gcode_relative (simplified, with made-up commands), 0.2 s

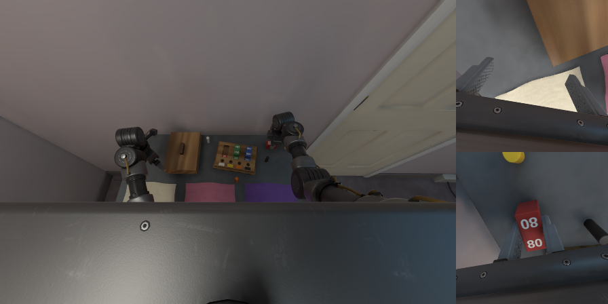R 565 -244 832, 0 0 -100, -100 5 0, 29. L 430 355 910, 0 0 -100, -63 -78 0, 110. Base. Head 0 63. Camera 114 0 1621, 45 0 -89, 0 -100 0

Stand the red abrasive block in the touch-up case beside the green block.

T1 G91 G1 X0.3 Y0.0 Z0.0 A0.0 B0.0 C0.0 S0.4
